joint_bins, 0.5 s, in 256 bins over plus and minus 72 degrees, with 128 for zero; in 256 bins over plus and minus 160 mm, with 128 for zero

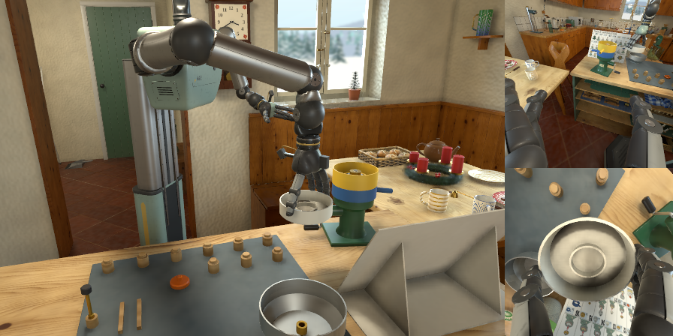R joints 100 44 -117 86 -70 8 61, 575 -317 220, 0 0 -100, 31 95 0, 126, tips 0 -81 142, 23 71 147, 0 75 145, -23 71 147. L joints 48 116 -123 119 40 43 150, 294 421 292, 75 -61 -27, -63 -78 1, 126, tips 0 74 145, 23 -103 129, 0 -73 147, -23 -102 129. Torso joints 926. Base. Camera 750 -1196 607, -33 89 -31, 94 34 -2

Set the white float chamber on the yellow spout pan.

137 104 128 117 122 142 140 250 128 127 128 128 127 128 128 128 128 128 128 128 128 128 128 128 128 128 128 255 128 128 128 128 128 128 128 128 128 128 128 128 128 128 128 128
